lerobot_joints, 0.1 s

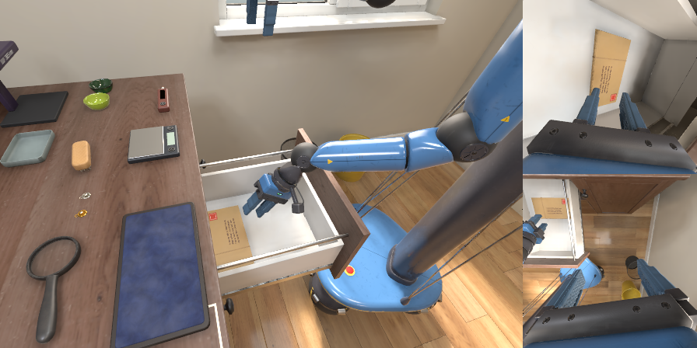R joints -25 51 66 2 -115 150, 635 54 1140, 4 5 -100, 83 -56 0, 94. L joints 16 -6 79 -24 -43 -48, 452 386 769, 41 41 -81, 58 57 58, 38. Torso joints 781. Camera 253 755 1374, 30 -61 -73, -87 -48 4
{"right_j1.pos": -25.3, "right_j2.pos": 51.4, "right_j3.pos": 66.3, "right_j4.pos": 1.9, "right_j5.pos": -114.6, "right_j6.pos": 149.9, "right_grip.pos": 100, "left_j1.pos": 15.8, "left_j2.pos": -6.0, "left_j3.pos": 78.8, "left_j4.pos": -24.0, "left_j5.pos": -43.4, "left_j6.pos": -47.9, "left_grip.pos": 40, "t1.pos": 781.0}

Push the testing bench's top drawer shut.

{"right_j1.pos": -25.3, "right_j2.pos": 51.4, "right_j3.pos": 66.3, "right_j4.pos": 1.9, "right_j5.pos": -114.6, "right_j6.pos": 149.9, "right_grip.pos": 100, "left_j1.pos": 13.8, "left_j2.pos": -11.9, "left_j3.pos": 92.9, "left_j4.pos": -22.7, "left_j5.pos": -50.4, "left_j6.pos": -50.3, "left_grip.pos": 24, "t1.pos": 781.0}
